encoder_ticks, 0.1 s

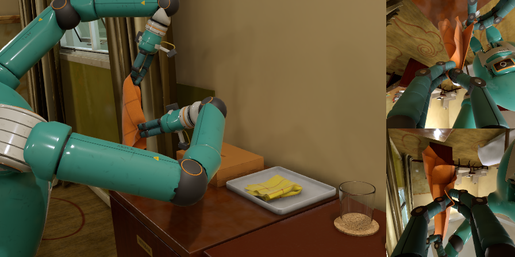R joints 77 38 -38 85 130 -76 -157, 448 53 205, -46 84 -28, -88 -48 -1, 0, tips 0 -7 146, 12 5 147, -12 3 146. L joints 150 40 -118 64 -36 115 -88, 464 128 339, -42 25 -87, -63 -77 8, 0, tips 0 -1 144, 12 1 144, -12 -5 147. Torso joints 421. Base. Camera -34 -1065 520, 48 84 -26, 86 -51 -7
2925,2483,1615,3017,3526,1185,261,0,0,-7,146,12,5,147,-12,3,146,3752,2503,709,2777,1637,3361,1050,0,0,-1,144,12,1,144,-12,-5,147,421,0,0,2048

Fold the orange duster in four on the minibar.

2926,2488,1614,3025,3522,1191,270,0,0,24,125,12,-22,132,-12,-20,133,3751,2504,708,2775,1641,3361,1059,0,0,-28,124,12,19,133,-12,20,132,421,0,0,2048
